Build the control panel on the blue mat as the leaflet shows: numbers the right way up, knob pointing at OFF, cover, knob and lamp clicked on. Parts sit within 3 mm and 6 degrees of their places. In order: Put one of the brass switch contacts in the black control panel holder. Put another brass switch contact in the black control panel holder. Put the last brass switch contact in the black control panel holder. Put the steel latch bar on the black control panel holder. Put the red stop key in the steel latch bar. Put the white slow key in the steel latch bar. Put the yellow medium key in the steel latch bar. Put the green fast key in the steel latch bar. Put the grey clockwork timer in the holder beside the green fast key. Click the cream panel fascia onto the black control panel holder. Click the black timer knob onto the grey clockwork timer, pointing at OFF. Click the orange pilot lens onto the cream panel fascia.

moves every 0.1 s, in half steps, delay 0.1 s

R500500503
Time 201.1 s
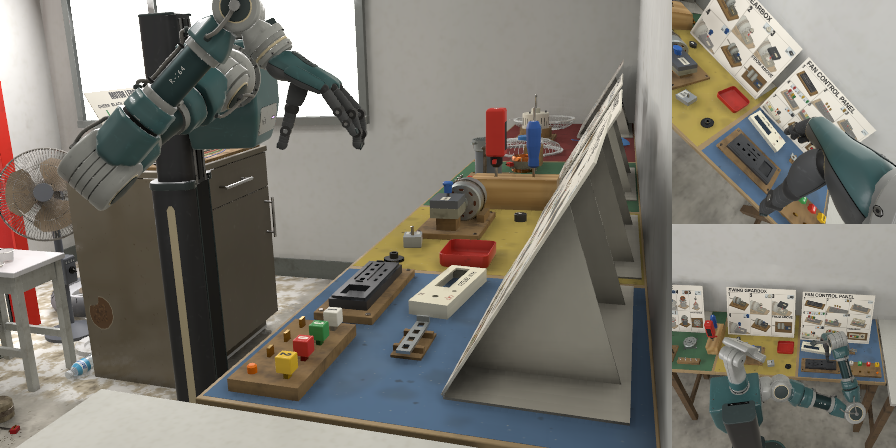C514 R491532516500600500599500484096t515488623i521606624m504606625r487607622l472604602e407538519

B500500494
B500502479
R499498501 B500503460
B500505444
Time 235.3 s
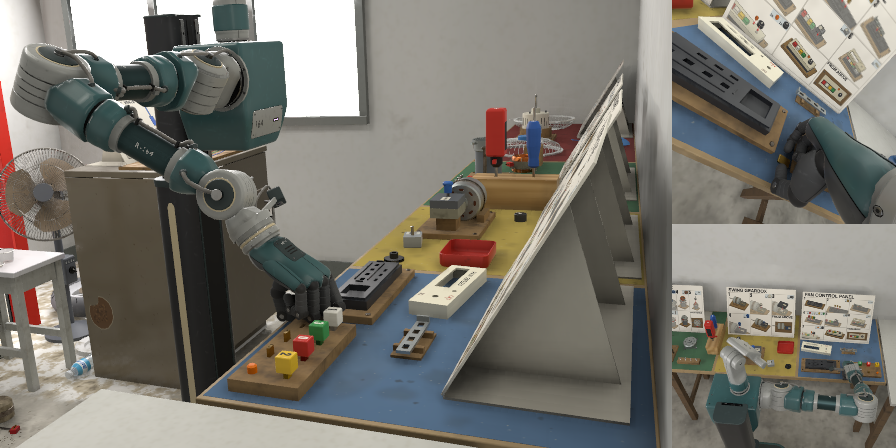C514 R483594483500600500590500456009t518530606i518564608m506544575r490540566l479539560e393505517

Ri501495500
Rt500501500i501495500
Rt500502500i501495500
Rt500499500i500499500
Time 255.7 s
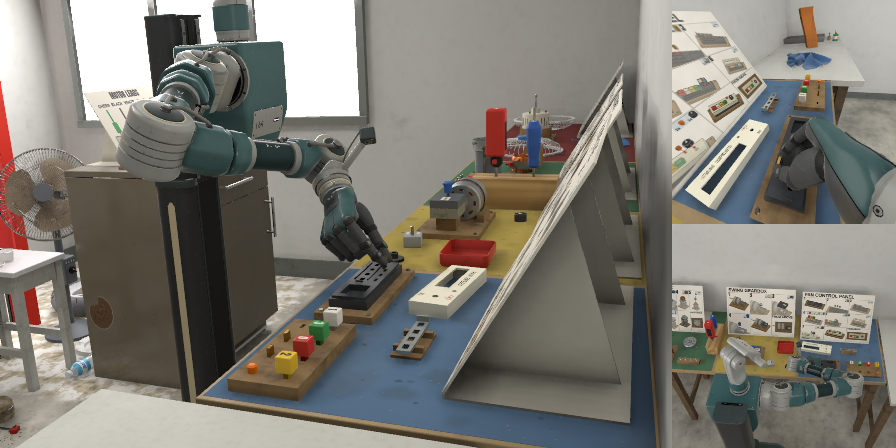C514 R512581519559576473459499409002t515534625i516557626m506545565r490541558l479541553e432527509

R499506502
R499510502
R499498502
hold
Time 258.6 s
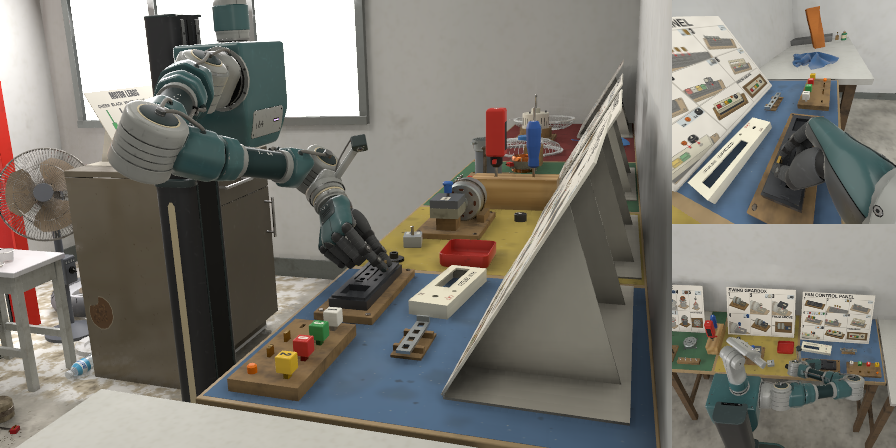C514 R512583519565572474465498407002t516535625i516557626m506545565r490541558l479541553e429528509

hold
hold
hold
Rt500505499i501495499
Rt500501500i500499500
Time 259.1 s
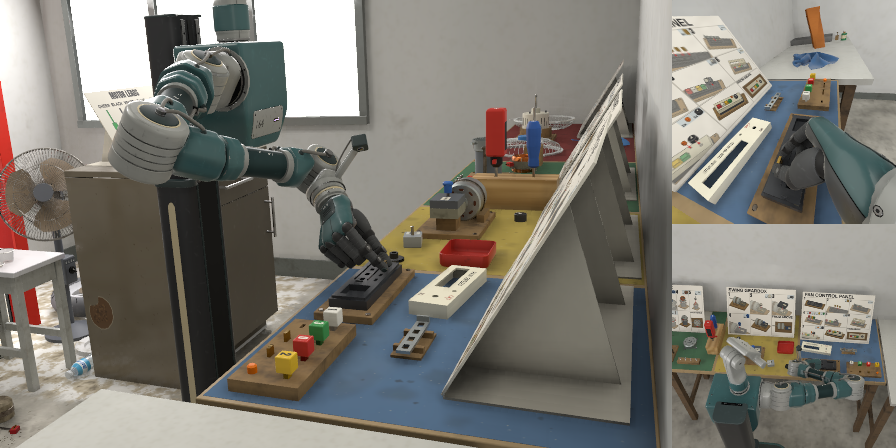C514 R512583519564572474464498407002t516535625i516557626m506545565r490541558l479541553e429528509

Rt500499500i500501500
Rt500498500
Rt500498500i500502500
Rt500497500i500503500
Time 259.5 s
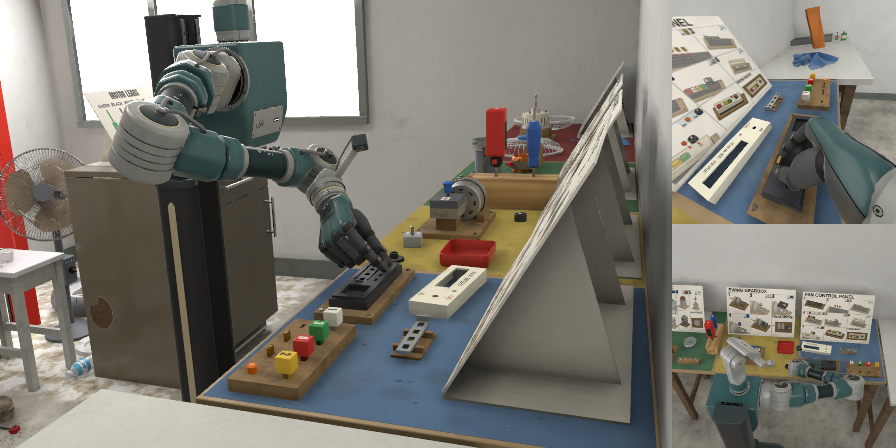C514 R512583519564572474464498407004t516533625i516559626m506545565r490541558l479541553e429528509

Rt500493499i499508499m500500502r500500502l500500502
Rt499493499i499506499m500499505r500498503l500498503
Rt499496499m500500504r500498504l501498503
Rt499500500m500501503r500498503l501498503
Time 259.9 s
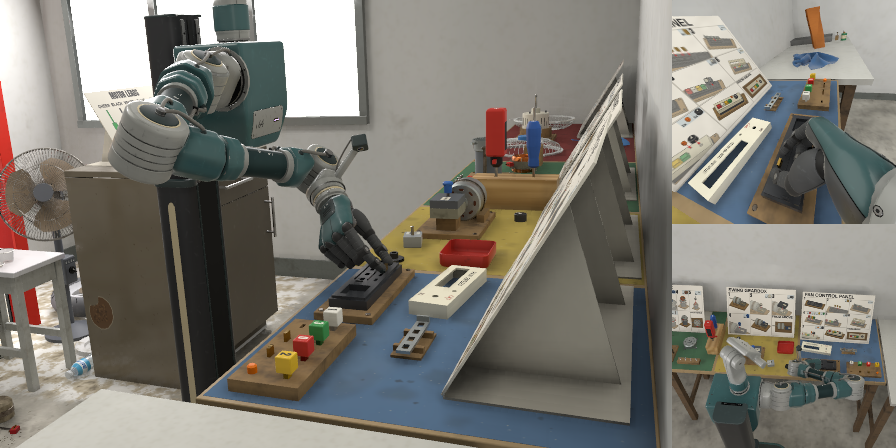C514 R512583519564572474464498407013t516527624i515565626m506544569r490540561l478540555e429528509

Rm500500502r500500502l500500502
Ri500499500m500500502r500500502l500500502
Rt500501500m500500502
Rm500500502r500500502l500500502
Rt500501500
hold
Rt499501501m500500501r500501501
R499492502t499504500i500496500m500499501
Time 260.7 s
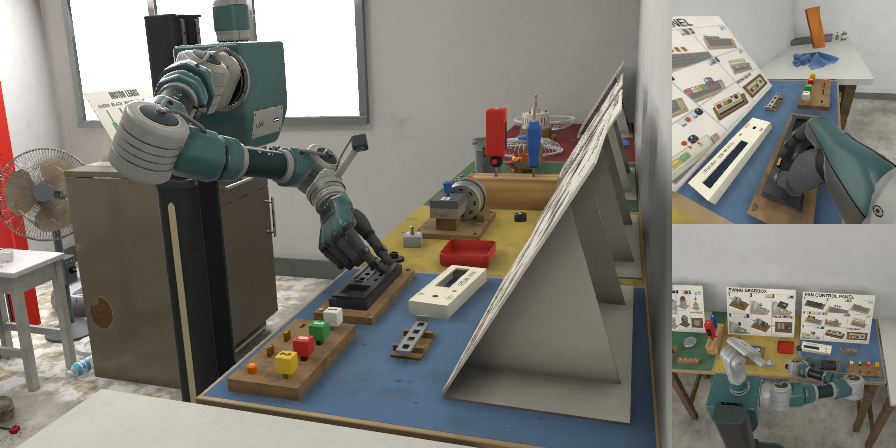C514 R512583519564572474464498407012t516528624i515565626m507544573r491539565l478539560e429528509

R499478502t500508498i501491498r499501500l500500499
R497464501500498500500t502522492i504477492m500500498r499500498l501501498
R496458500501494503500t500500501i499500500m500500501r499500500l501500500
R490458485502484508500t499494502i498507502r500500501
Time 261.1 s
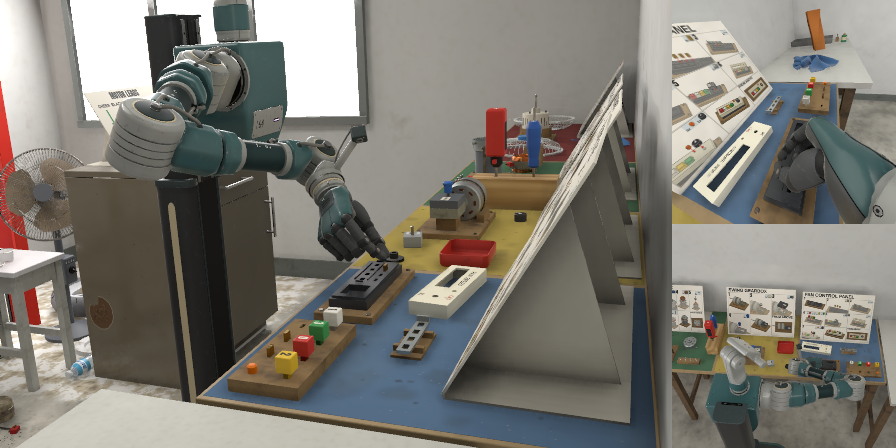C514 R512578519564572475465498406000t516541621i518552622m507544573r490540565l479539558e428527509

R479464462503466518500l500500501
R464470439505450526500
R455476424505440531500t500499500
R452482417502436532500
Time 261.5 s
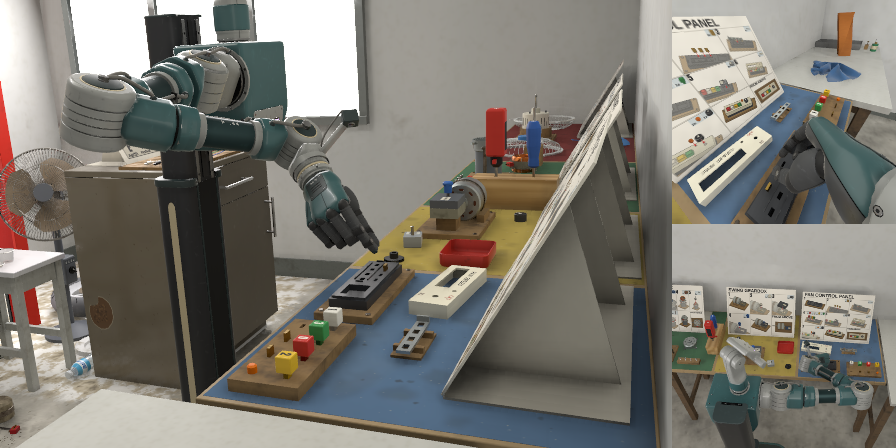C514 R507572511558581492490498401006t515532624i515561625m507543575r490540566l479539559e411516510

R454488414498436531500
R454492414493438531500
R454496414490440529500
R453500416488442528500e479462515
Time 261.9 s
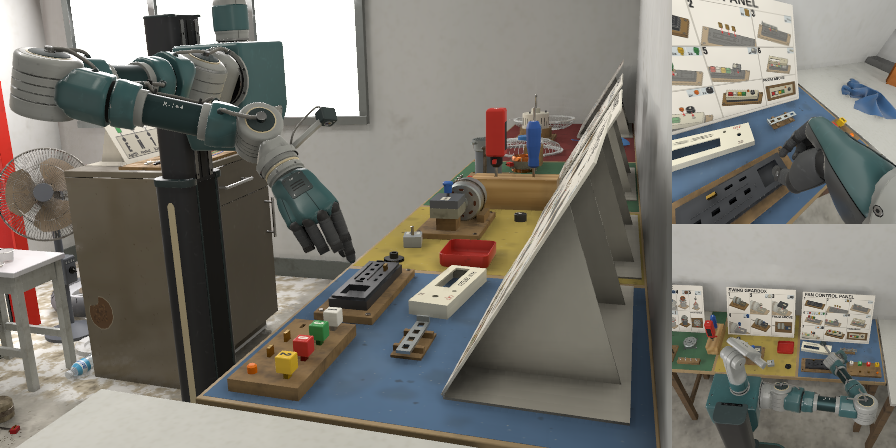C514 R496571494537592512533499406006t515532624i515561625m507543575r490540566l479539559e392505518

R454504421486442524500e499460506
R456506425482444522500e506464501
R458510426479444520500
R455516427476444521500
